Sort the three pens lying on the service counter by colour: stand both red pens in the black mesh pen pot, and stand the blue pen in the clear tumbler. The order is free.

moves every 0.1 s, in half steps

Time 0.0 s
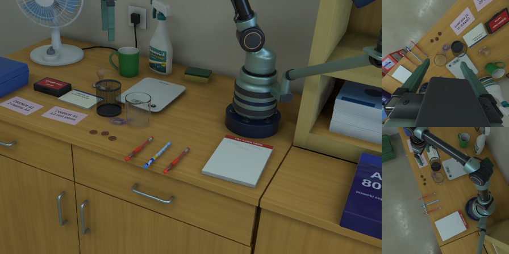C530 R447616579500600500467500594080

R500500500500500500460
R507510490501496496460
R513526474501488490460
R524544457502480483460
R533558441502472477500
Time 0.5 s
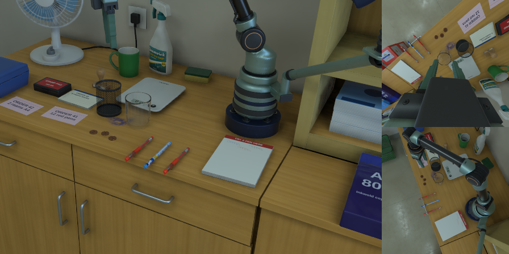C530 R451623572509600501457503590036

R538566432503466473500
R539570428504466472500
R540570430504466472500
R540572430504464472500
R537570433504464472500
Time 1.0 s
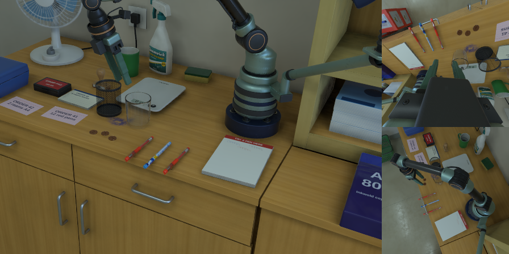C530 R461642552534593513433515572036

R536570435504466472500
R536572438504466472500
R536574438506466473500
R533576438506468473500
R530578441507470474500
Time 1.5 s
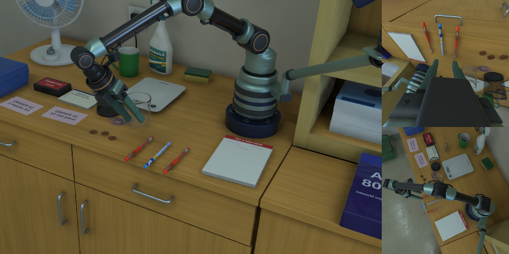C530 R471662534550581531419531550036

R526578448506474476500
R521572457505478480500
R516562468504484484500
R509546481502490491500
R504528493501496496500
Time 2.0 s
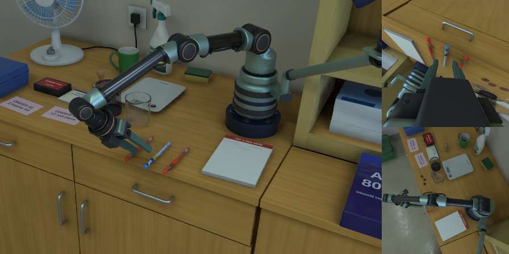C530 R476678525556571543417541539036

hold
hold
hold
hold
R500500500
R501502499
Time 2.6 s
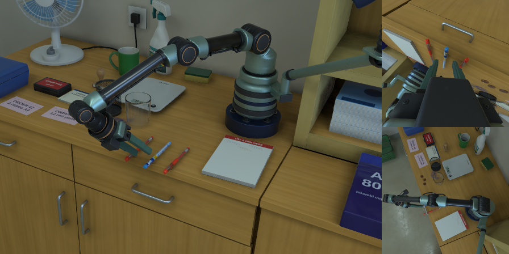C530 R476678525556571543418541539036

R506512497500498500500
R511522497
R518530495501498501500
R518534492501498501500
R515532492503498503500
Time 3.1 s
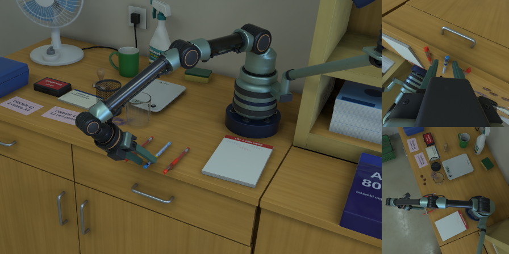C530 R480685523554571545417540538036

R511528497
R507522498503502503500
R504514498
hold
hold
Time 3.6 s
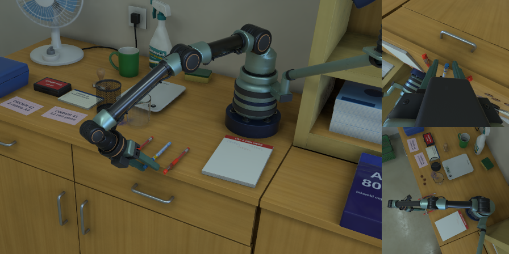C530 R481689523554571546416538539036

R500500500500500500464
hold
hold
hold
hold
hold
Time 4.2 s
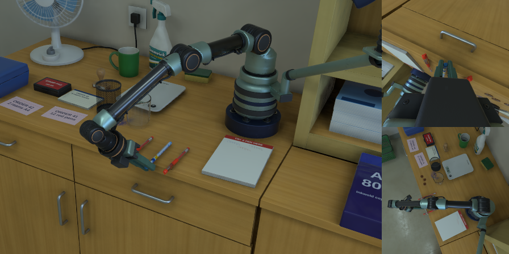C530 R481689523554571546416538539010

R499476501499502501500
R497448503497504506500
R493424510495508512500
R491410519492512517500
R484404529491518524500
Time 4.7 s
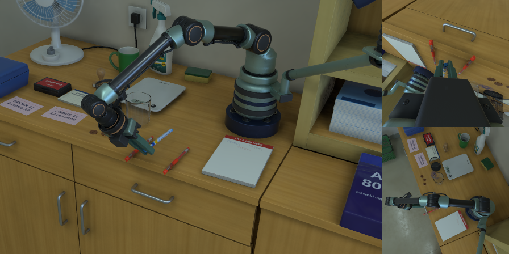C530 R480675525550577540415533542010

R482404538490524529500
R478410545489530533500
R477420549487532534500
R475430551487532534500
R475436551487534534500
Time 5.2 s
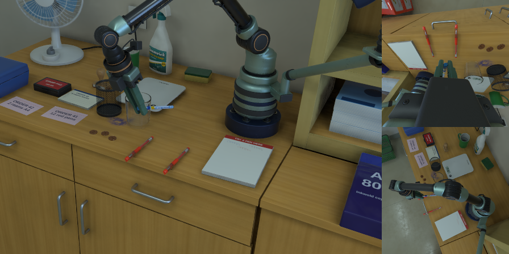C530 R474652538531593519422514562010

R474442552487534534500
R472450554489534533500
R471456555489536533500
R471460555489536533500
R468466558489538533500
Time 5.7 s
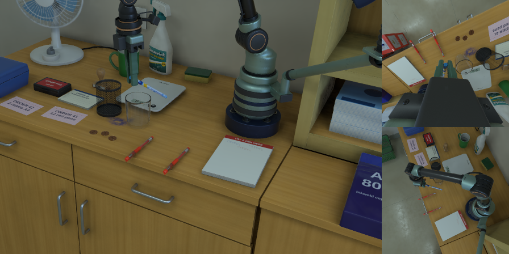C530 R466639553503600501445501583010

R469470561489538533500
R469476566489536533500
R468480571490536532500
R468488571490534529500
R470494568493530526500
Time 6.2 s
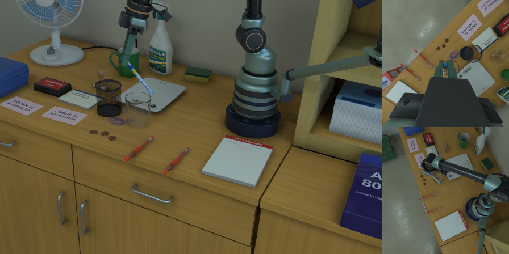C530 R457633570472596495476498597010

R478500556495524520500
R483504542496518513500
R491504524499510507500
hold
hold
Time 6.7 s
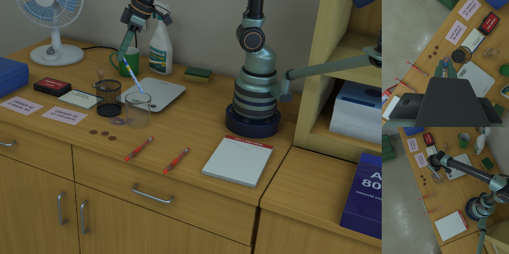C530 R454634579461592496490500599010

hold
R499518501
R497538500
R497554500
R500562500
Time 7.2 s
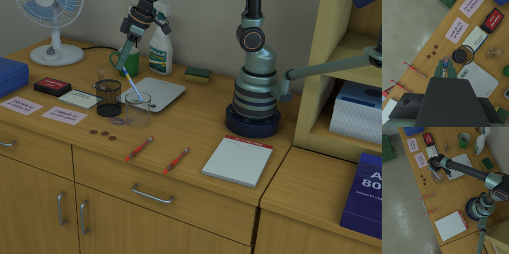C530 R453643579461592497490499599010

R501562501
R500554500
R500544500
R501536499
R500526500
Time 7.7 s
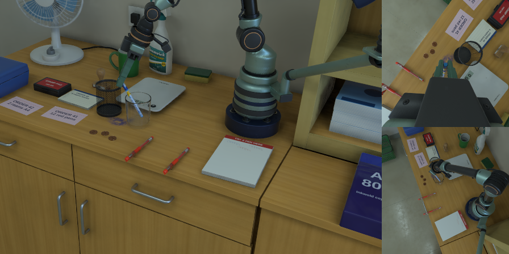C530 R453655579461592496490499599010

R500518500
hold
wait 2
R500500500500500500526
hold
hold
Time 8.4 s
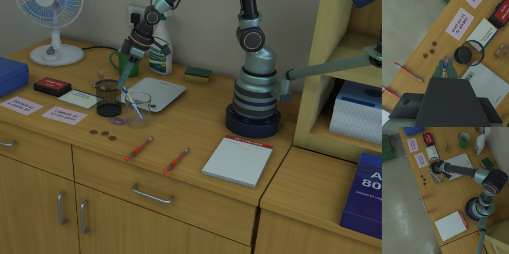C530 R453657579461592497490499599011

hold
hold
hold
hold
hold
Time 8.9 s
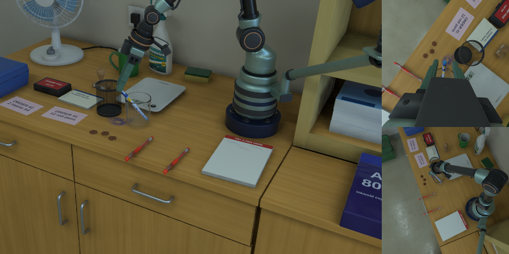C530 R453657579461592497490499599036

R510480495502496491500
R521460489503490481500
R529458475506482470500
R534466458507474463500
R540480442510468460500
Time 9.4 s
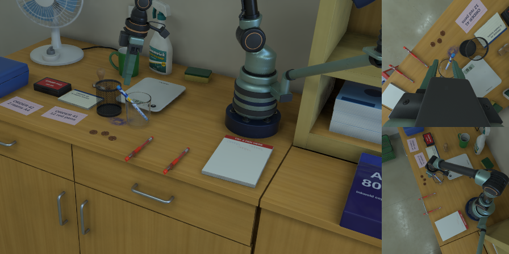C530 R460648572484599497474498597036

R541492432510464460500
R544504426510464463500
R545510422510462466500
R546516420510460466500
R544520423511460467500
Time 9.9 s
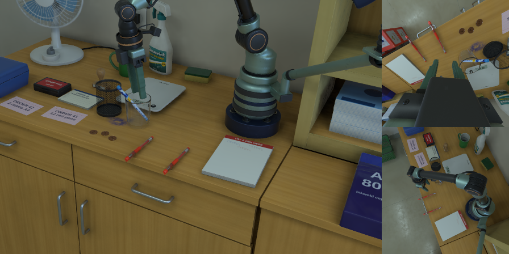C530 R472650551517598508442504582036

R544524426511460467500
R542526427513460468500
R542532427513460468500
R542538430514462467500
R540550433516464468500
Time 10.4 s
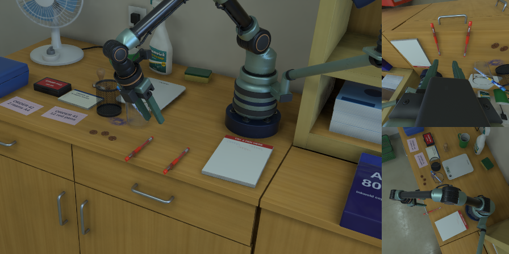C530 R485658531539587531419516557036

R536560438516466468500
R530568449516472471500
R522570461513478477500
R515560475509486484500
R507544487504492490500
